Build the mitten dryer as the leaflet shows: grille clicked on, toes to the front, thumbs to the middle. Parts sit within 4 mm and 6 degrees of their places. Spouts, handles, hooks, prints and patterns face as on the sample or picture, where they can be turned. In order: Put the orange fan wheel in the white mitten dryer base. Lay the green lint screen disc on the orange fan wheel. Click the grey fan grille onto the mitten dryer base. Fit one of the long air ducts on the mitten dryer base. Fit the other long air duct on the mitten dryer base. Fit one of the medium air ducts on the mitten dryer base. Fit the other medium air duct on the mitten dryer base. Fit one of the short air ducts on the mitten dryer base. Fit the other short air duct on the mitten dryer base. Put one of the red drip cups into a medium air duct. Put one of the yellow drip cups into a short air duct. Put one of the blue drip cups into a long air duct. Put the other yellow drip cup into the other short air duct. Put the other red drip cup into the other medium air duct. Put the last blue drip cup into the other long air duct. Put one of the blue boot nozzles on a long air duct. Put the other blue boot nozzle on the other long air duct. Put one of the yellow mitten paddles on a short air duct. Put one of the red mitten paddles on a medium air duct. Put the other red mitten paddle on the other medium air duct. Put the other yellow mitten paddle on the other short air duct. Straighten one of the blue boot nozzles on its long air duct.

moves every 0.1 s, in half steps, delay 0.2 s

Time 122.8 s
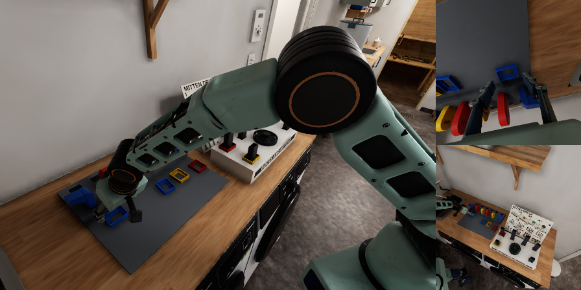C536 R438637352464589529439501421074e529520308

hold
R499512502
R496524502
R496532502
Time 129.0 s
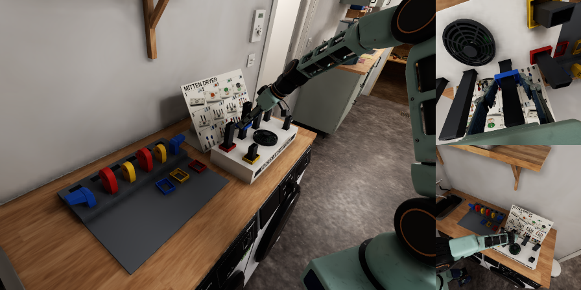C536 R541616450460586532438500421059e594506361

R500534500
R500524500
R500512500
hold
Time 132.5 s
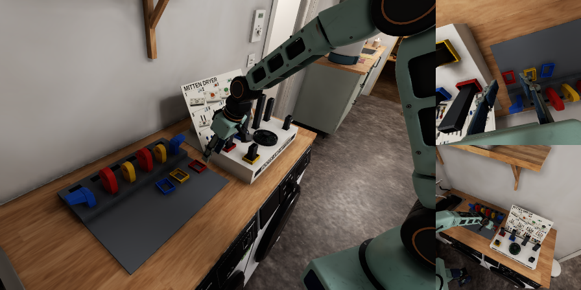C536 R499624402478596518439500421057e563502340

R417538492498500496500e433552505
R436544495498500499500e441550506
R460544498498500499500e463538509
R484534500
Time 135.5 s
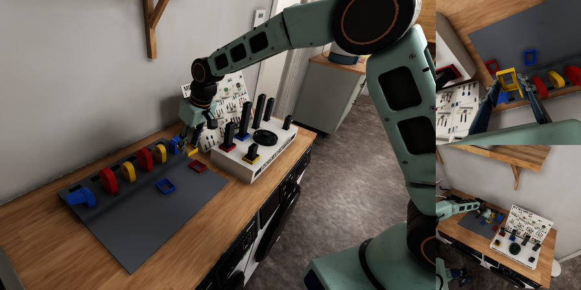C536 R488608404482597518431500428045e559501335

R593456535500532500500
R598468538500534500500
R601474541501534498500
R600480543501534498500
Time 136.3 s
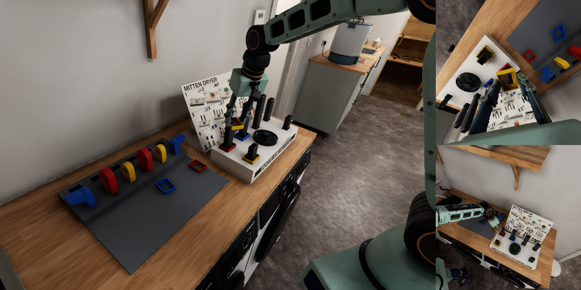C536 R529592420492597524405500469045e575493331

R591498559497534498500
R592500564497534498500e494520538
R591504566494534499500
R587506566496534500500
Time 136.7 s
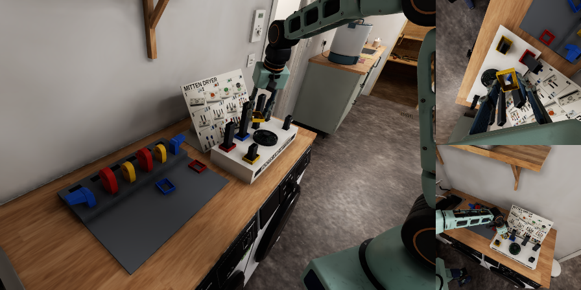C536 R553591434500598522400500498045e575495338

R585508569497534501500
R583508573498534499500
R581510576498536499500
R575510578500536500500
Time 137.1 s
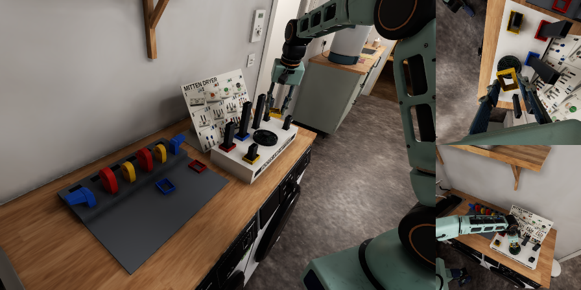C536 R569592447504598518402500521045e576503351

R572512580503536499500
R566512586506536497500
R559518587509534496500
R543534570509528496500
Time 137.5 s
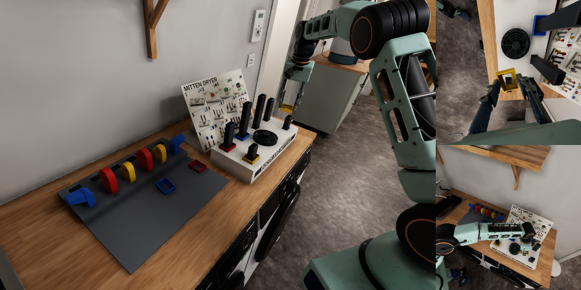C536 R586594464510598516412501547045e579517367

R530550552506520497500
R514550529504510498500
R503538511
R500520500
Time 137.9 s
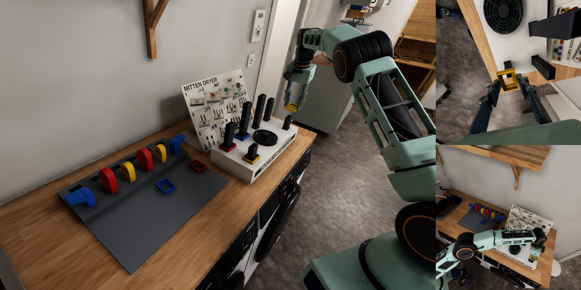C536 R595603477515597517422501562045e581530378

hold
R498500499
hold
hold
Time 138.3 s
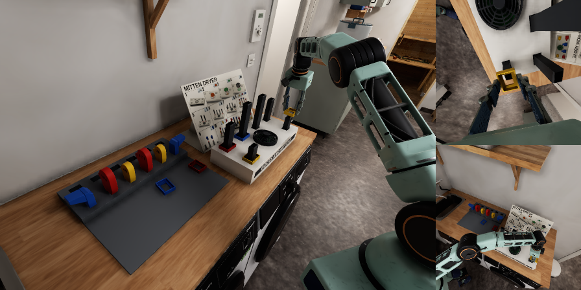C536 R595607478516597518422501562045e580530378

hold
R500508500
R500518500502498501500
R500522500
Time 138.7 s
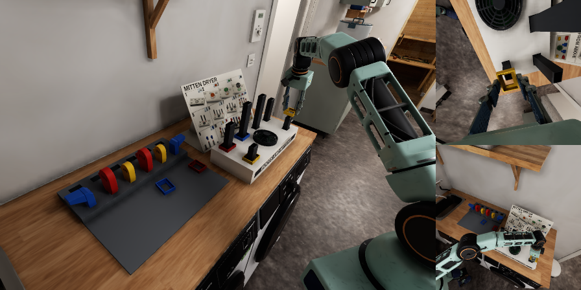C536 R594607478516597518422501562045e580530378

R498520499
R498524499
R500530500
R500542500
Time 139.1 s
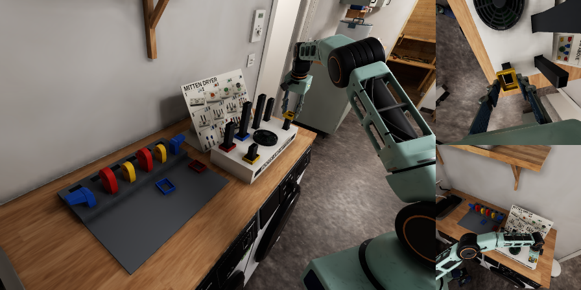C536 R594612478515597519421500562045e580530378

R500552500
R500550500
R500538500
R500530500
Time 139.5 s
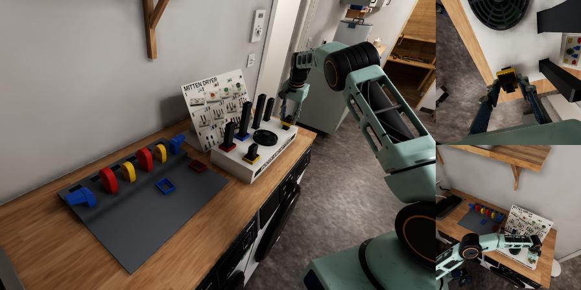C536 R595622478515597519421500562045e579533379

R500522500
R500512500
hold
hold
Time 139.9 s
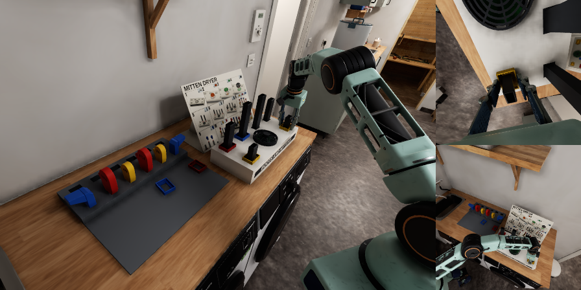C536 R594627478515597519421500562045e579535380

R500500500500500500515
hold
R502500501
hold
hold
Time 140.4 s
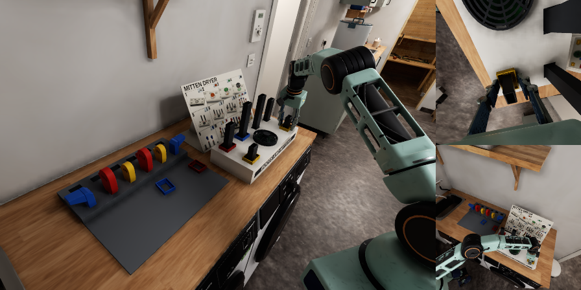C536 R594627478515597519421500562060e579535380

hold
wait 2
R498484496
R495466493
R493446489
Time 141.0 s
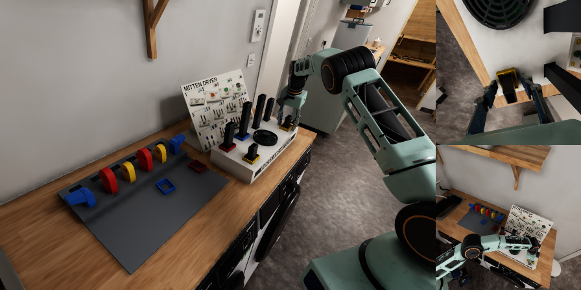C536 R595626478515597519421500562060e579534379

R489434487500500500515
R485424482
R481426473
R464448450502502497500e464446447
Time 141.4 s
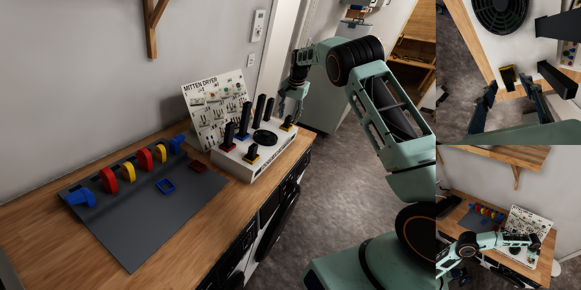C536 R592610474515597520421500562072e578527375

R446472430506504494500
R433490416507504492500
R433498411507502492500
R435504412509502492500
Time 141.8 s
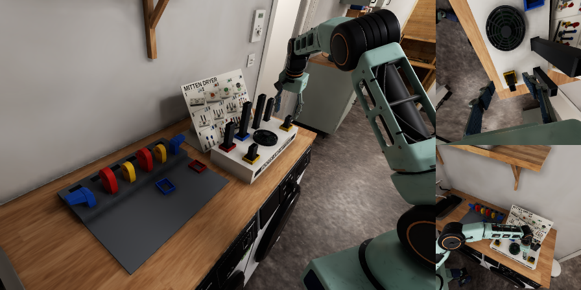C536 R580604458519595524423500563075e568514360

R435502412510502490500
R434500409510502490500
R436500410510500490500
R437500413511500488500
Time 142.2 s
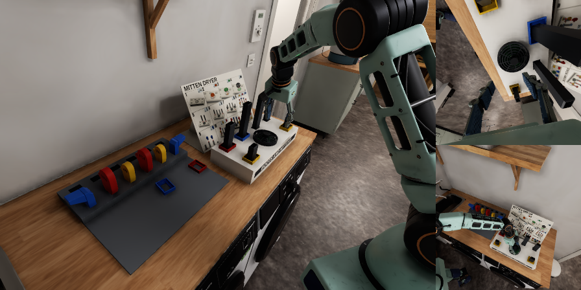C536 R567605441525592531423500564075e558504340

R433500411514500487500
R429502415514500487500
R421506420512500486500
R417512432511500488500
